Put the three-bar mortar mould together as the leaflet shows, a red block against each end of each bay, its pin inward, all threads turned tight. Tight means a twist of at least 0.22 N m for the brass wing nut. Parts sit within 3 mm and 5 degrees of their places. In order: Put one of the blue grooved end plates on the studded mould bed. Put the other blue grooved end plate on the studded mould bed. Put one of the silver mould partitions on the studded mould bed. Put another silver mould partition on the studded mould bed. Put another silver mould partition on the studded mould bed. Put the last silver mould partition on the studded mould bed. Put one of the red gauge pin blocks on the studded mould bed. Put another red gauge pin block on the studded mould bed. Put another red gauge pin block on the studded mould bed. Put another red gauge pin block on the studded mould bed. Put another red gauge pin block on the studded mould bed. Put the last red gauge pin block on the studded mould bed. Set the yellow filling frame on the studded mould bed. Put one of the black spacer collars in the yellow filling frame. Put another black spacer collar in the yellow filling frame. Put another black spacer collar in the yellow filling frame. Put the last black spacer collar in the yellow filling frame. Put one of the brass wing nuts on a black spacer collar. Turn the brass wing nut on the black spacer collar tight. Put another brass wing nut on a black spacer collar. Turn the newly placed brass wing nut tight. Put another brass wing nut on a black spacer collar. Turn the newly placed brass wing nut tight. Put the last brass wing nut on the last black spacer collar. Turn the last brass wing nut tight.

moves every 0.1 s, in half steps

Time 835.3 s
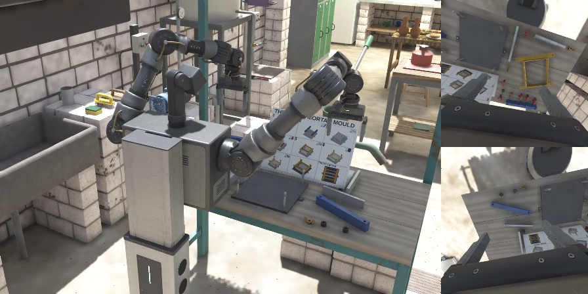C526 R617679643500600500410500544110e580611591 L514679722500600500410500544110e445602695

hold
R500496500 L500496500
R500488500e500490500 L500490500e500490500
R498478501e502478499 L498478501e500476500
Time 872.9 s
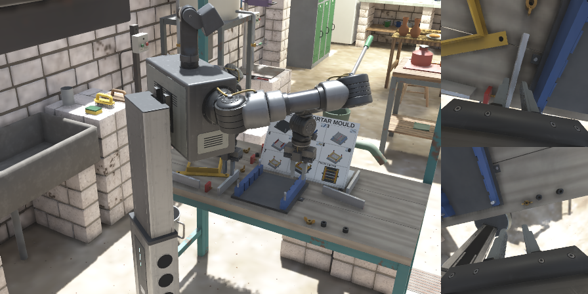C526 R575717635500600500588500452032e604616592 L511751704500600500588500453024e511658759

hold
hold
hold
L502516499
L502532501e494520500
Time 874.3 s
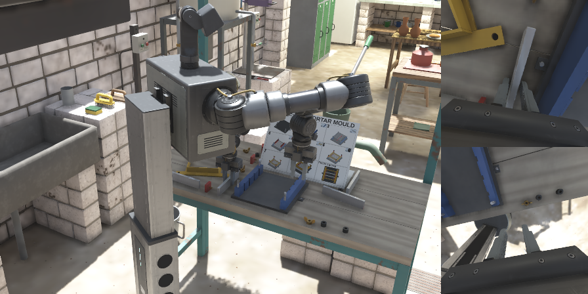C526 R575717635500600500588500452032e603616591 L512764704500600500588500453024e508667758

L500500500500500500476
L500500500
hold
hold
hold
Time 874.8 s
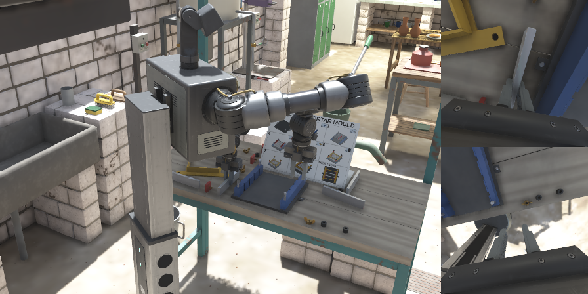C526 R575717635500600500588500452032e604616591 L512764704500600500588500453012e508667758

hold
L500490500
L500476500
L502454499
L502434499500498500500
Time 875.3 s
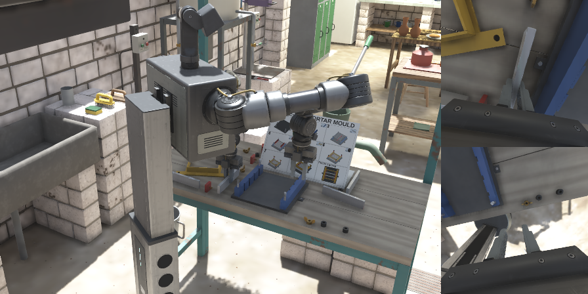C526 R575717635500600500588500452032e603616591 L512760704500600500588500453012e509664759

L511414501500490500500e526430503
L525402501500480500500e530414502
L544408502500466500500e527414499
L557428505500456500500e519430495
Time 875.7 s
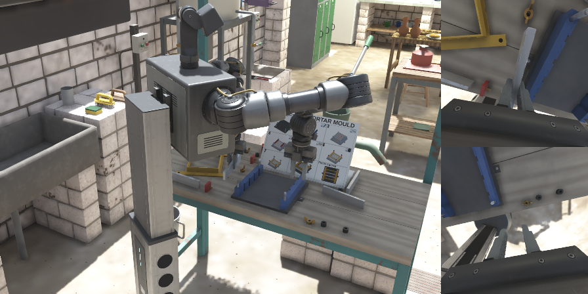C526 R575717635500600500588500452032e604616591 L515744704500600500593500462012e514649760

L564450505500450500500e513448496
L566468507500448500500e509468495
L566480507500448500500e509480493
L566488507501448498500e511488489
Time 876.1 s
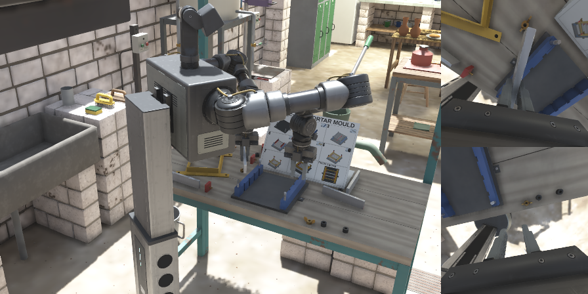C526 R575717635500600500588500452032e604616591 L530735706499600500600501503012e517641759

L564496505501450498500e513494486
L564502505500448500500e513498486
L564506505500448500500
L566510507499448498500
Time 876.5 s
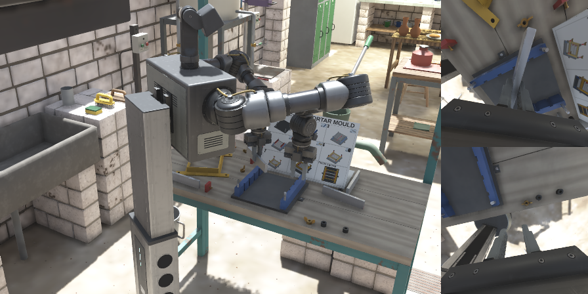C526 R575717635500600500588500452032e603616591 L544736707499600500592501540012e519642755

L564514507499450498500
L564518507500450500500
L562522506502450499500
L563528503501448498500
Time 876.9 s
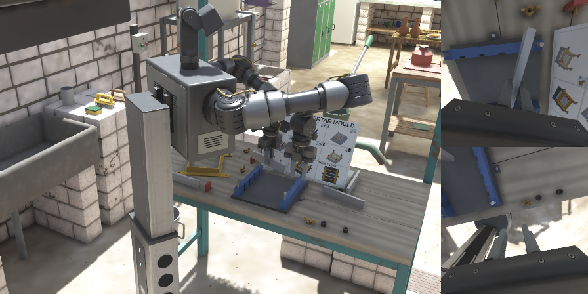C526 R575717635500600500588500452032e603616591 L556740708499600500574501568012e523646750

L557534503499454498500
L545536504500464500500
L528526503500478500500
L511510501
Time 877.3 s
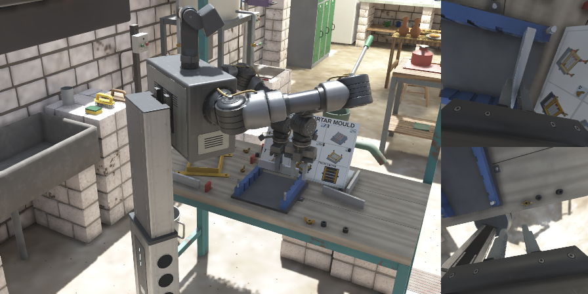C526 R576717635500600500588500452032e603616591 L567748709499600500549501587012e526653744

L500498500501498498500
hold
L498494501500500500500
hold
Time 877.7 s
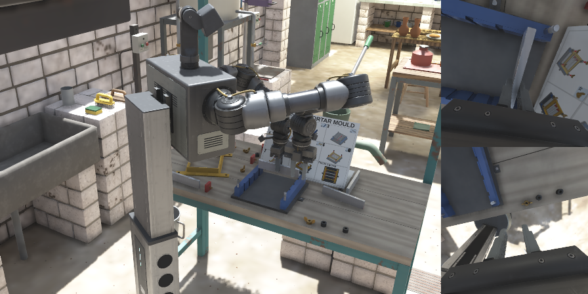C526 R575717635500600500588500452032e603616591 L567749709500600500548500588012e526653744

hold
L499500498
L498506499
L498508499
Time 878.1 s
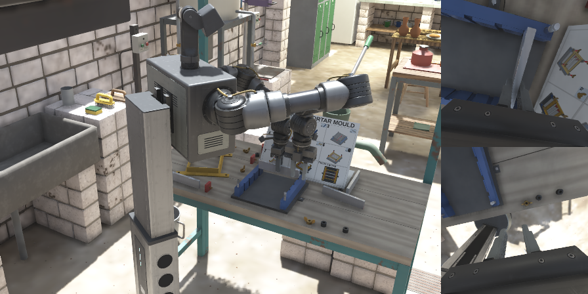C526 R576717635500600500588500452032e603616591 L568750709500600500548500588012e526654743

L498510501
L500514500
L500516500e502506493
L500508500e503500495
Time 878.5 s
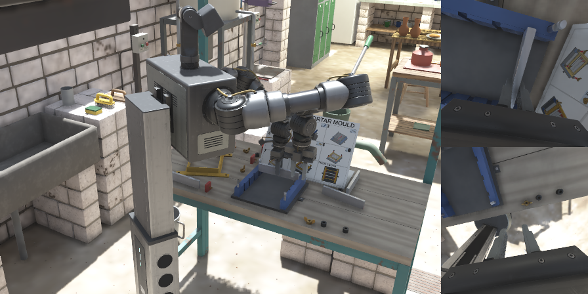C526 R575717635500600500588500452032e603616591 L567754710500600500548500588012e526656742

hold
hold
hold
L498506499
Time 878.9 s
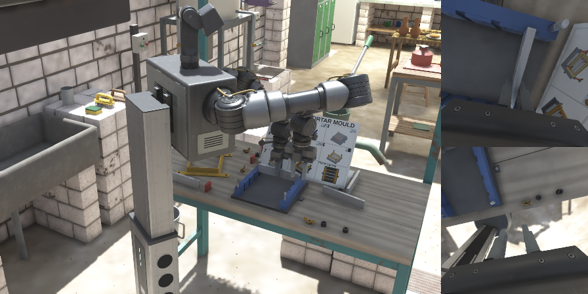C526 R575717635500600500588500452032e604616591 L567754710500600500548500588012e526656742

L498518499
L499526498
L500524500
L500516500
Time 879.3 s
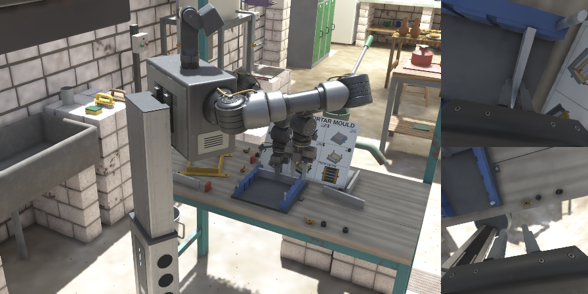C526 R576717635500600500588500452032e604616591 L567760710500600500548500588012e525659740

L499508498
hold
hold
hold
L498502501500500500512
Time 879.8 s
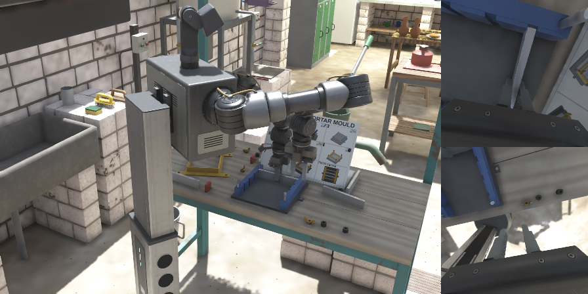C526 R575717635500600500588500452032e604616591 L567761709500600500548500588012e525660740

hold
hold
hold
L500496500
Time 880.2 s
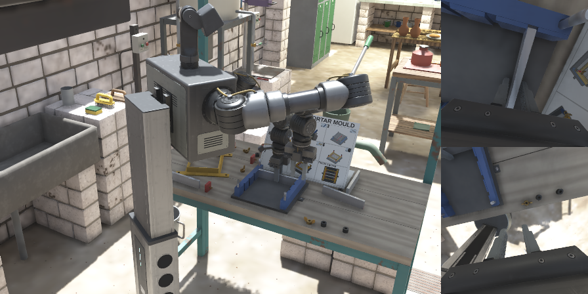C526 R575717635500600500588500452032e604616591 L567761709500600500548500588024e525661740

R500500500 L500476500
L498452501
L492428502
L480414503e495442535
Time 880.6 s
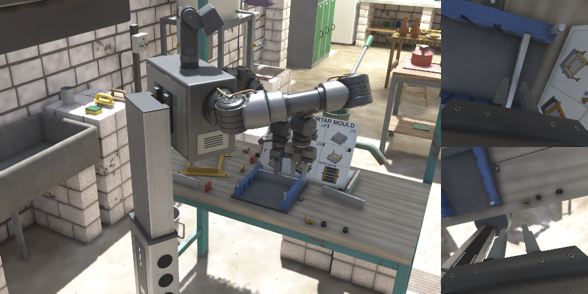C526 R575717635500600500588500452032e604616591 L566750710500600500548500588024e525655743

L451426510e479448552
L419448516501502502500e465460562
L400468520e459462563
L394480521499502502500e455472560
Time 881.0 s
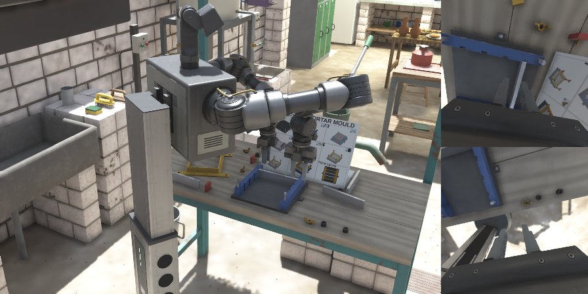C526 R575717635500600500588500452032e604616591 L550740713500600501549499587024e519645755

L392490522e450486558
L389494520499502502500
L391498520500504500500
L391500520
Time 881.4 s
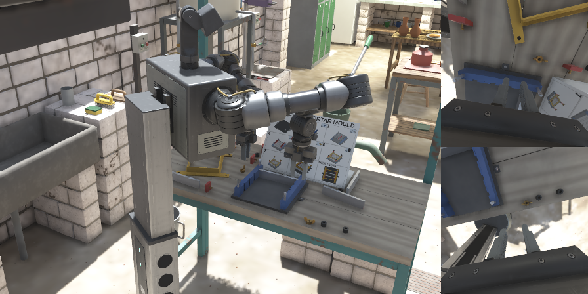C526 R575717635500600500588500452032e604616591 L530738717501600500550500586024e508644767

L391504520501502502500
L391506520499502502500
L394508521
L394510521500502500500e437514534
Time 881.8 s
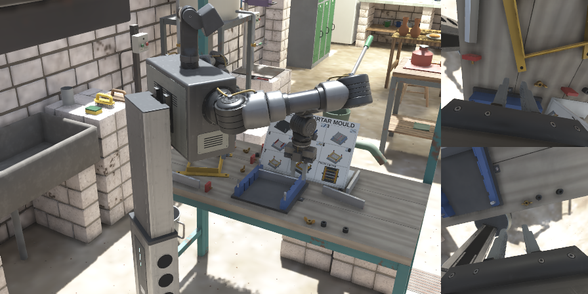C526 R575717635500600500588500452032e604616591 L505740722500600500552500586024e495647775

L397514518e438518530
L407516517501502502500e433526527
L427518514501502502500e437528522
L447520511e449524516
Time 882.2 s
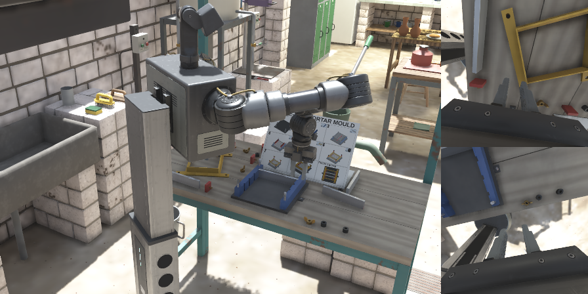C526 R575717635500600500588500452032e604616591 L487743725500600500553500585024e481652781

L472512506500502500500
L490504501
hold
L502500499
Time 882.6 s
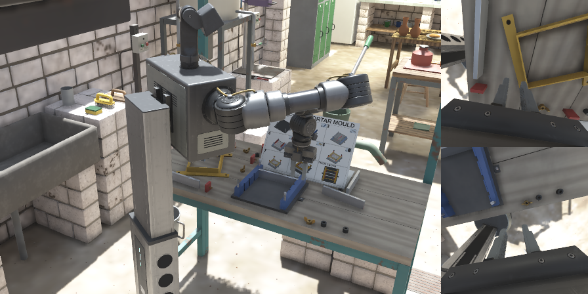C526 R575717635500600500588500452032e604616591 L485744725500600500554500584024e477654782

hold
hold
hold
hold
L500500500
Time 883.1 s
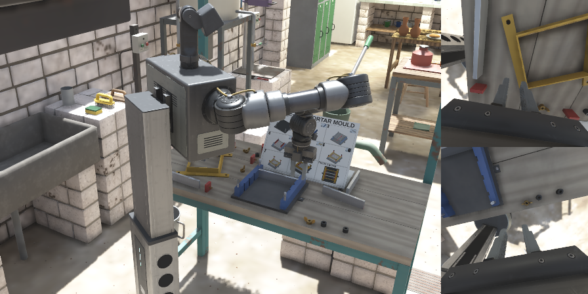C526 R575717635500600500588500452032e604616591 L485744725500600500554500584024e477654782

hold
L500502500
hold
L500500500
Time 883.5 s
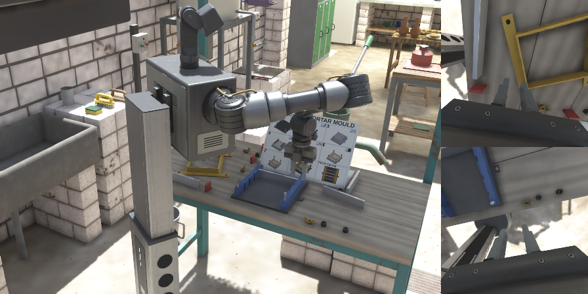C526 R575717635500600500588500452032e604616591 L485745725500600500554500584024e477654782

hold
B496500500
B484500500
B468500500
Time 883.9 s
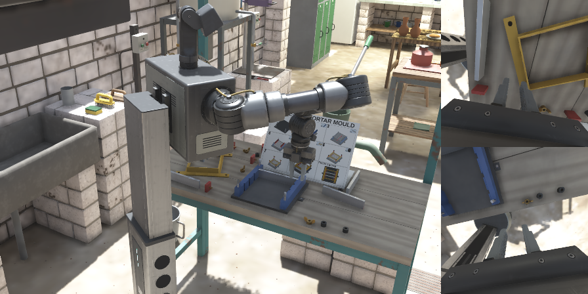C526 R574718634500600500588500452032e601616590 L484745725500600500554500584024e475654781

B455500500
B450500500
B451500500
B458500500
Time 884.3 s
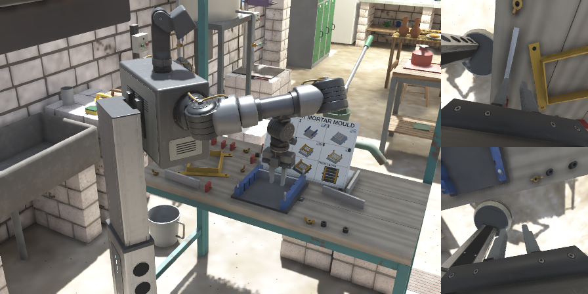C526 R554717623501600501588500452032e583616580 L464744714500600500554500584024e457654771

B473500500
hold
hold
hold
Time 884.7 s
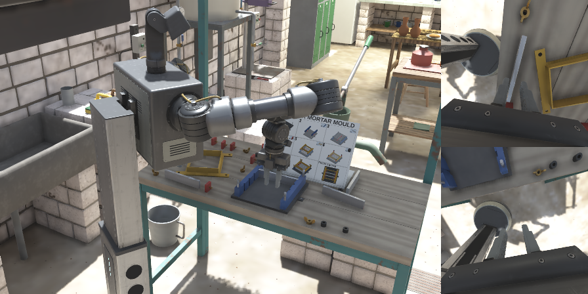C526 R550717621500600500588500452032e577616577 L459745711500600500554500584024e451654767

hold
hold
hold
hold
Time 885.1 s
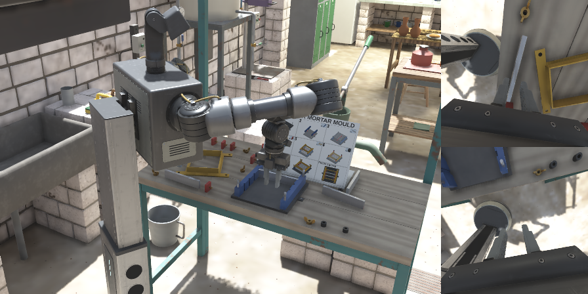C526 R549717620500600500588500452032e577616577 L459744711500600500554500584024e451654768

hold
hold
hold
L498502499
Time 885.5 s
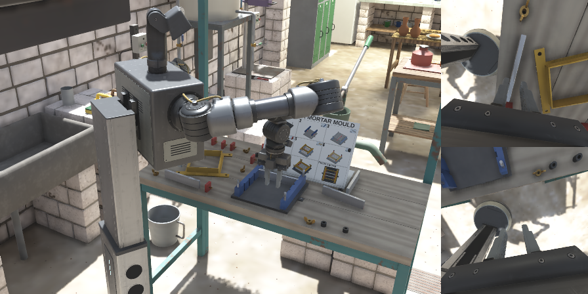C526 R550717621500600500588500452032e577616577 L459745711500600500554500584024e451654768

L496520499
L498540501
L499552502
L501554502
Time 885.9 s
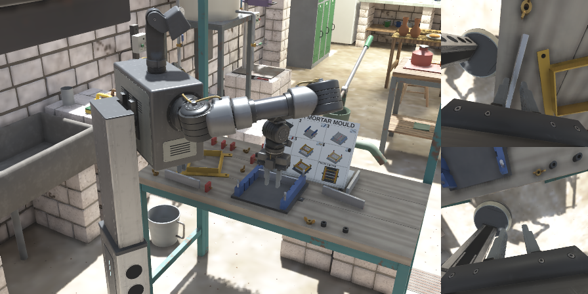C526 R549717620500600500588500452032e577616577 L459753711500600500554500584024e448659767

L500550500
L499546498
L499540498
L500532500
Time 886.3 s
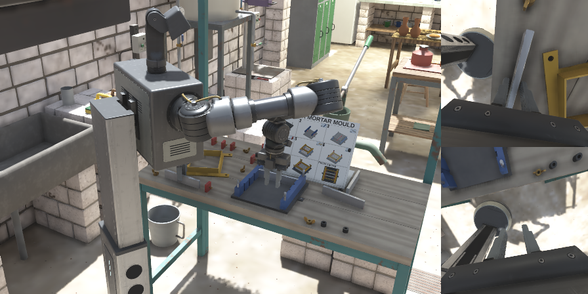C526 R549717620500600500588500452032e577616577 L459762711500600500554500584024e444666766

L500520500
hold
hold
hold
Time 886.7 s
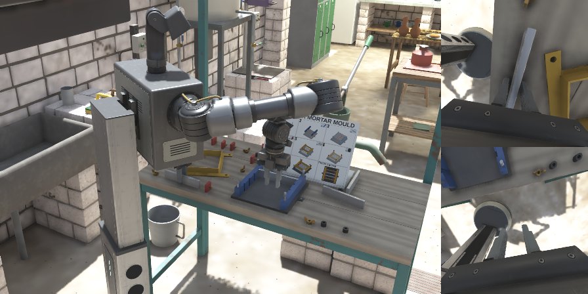C526 R549717620500600500588500452032e577616577 L459764711500600500554500584024e443668765

hold
hold
L500500500500500500476
hold
hold
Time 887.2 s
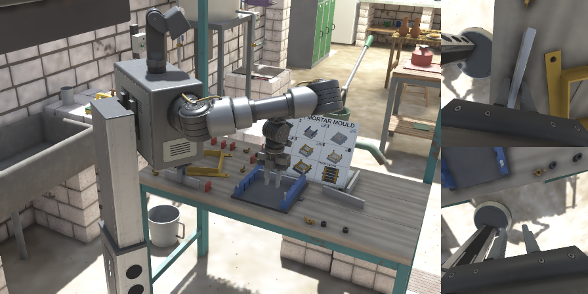C526 R549717620500600500588500452032e577616577 L459764711500600500554500584019e443668765

hold
hold
hold
L500490500
L500474500
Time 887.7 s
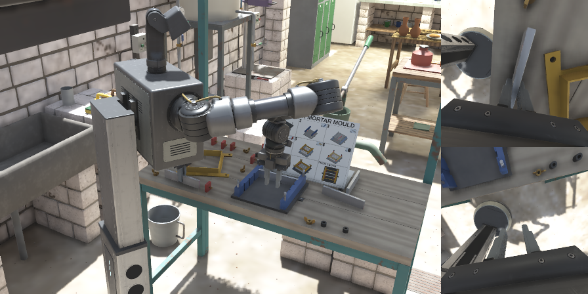C526 R549717620500600500588500452032e577616577 L459764711500600500554500584012e443668765

L502450499
L503430497e533454507
L522416490e560444500
L554420477e595444484
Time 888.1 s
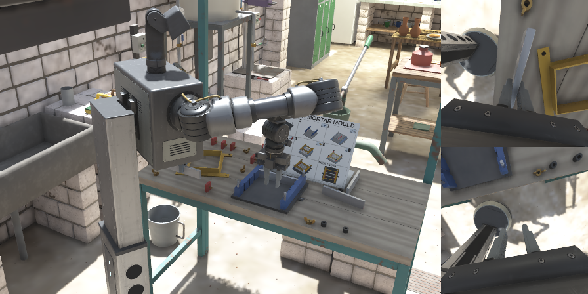C526 R549717621500600500588500452032e577616577 L462749710500600500554500584012e449659767

L584436466500498500500e613448466
L601454460e612456456
L607468458500498500500e608450447
L606476456e600448443
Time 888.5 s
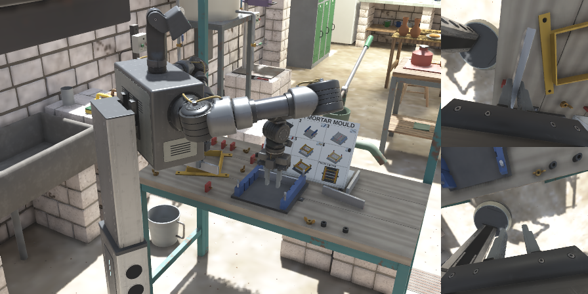C526 R550717620500600500588500452032e577616577 L482741702499600500552500585012e472650758

L607480458499498498500e585456441
L604484457499498498500e568476446
L607488458499498498500e561484444
L609490457499498498500e558488440
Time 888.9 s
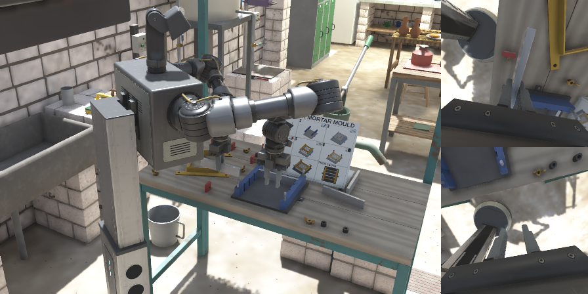C526 R549717620500600500588500452032e577616577 L505739693500600500551500586012e488644746

L609494457e555494437
L606498456499498498500e552500434
L604502457e551498430
L604506457501498498500
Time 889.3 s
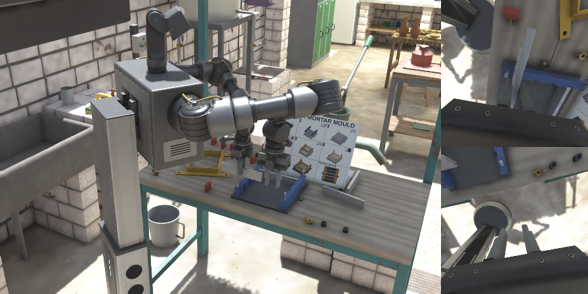C526 R549717620500600500588500452032e577616577 L527740684500600500550500587012e499643732

L605512458501498498500
L597518461499496498500
L583524469
L556532478
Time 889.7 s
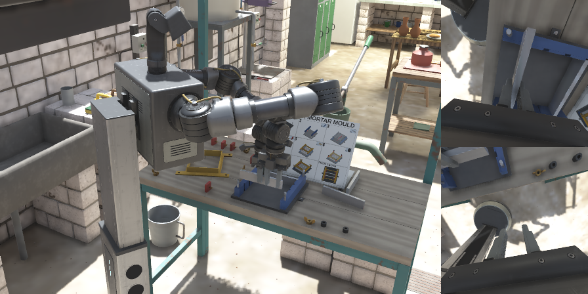C526 R550717620500600500588500452032e577616577 L546745676500600500548500588012e508647716

L530528490
L510512497
hold
hold
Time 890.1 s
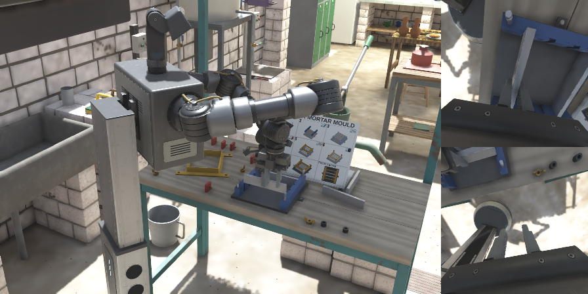C526 R549717620500600500588500452032e577616577 L549749675500600500548500588012e509650711

hold
hold
hold
L498502501
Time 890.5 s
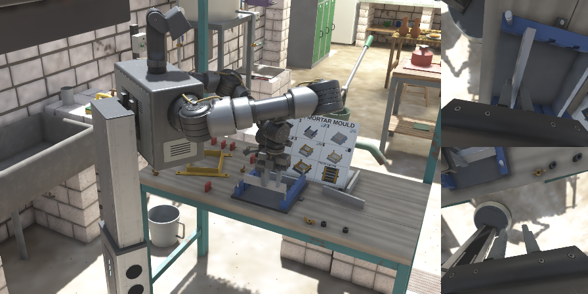C526 R550717620500600500588500452032e577616577 L549749675500600500548500588012e509650711

L498508501
L498510501
L498510501
L498514501
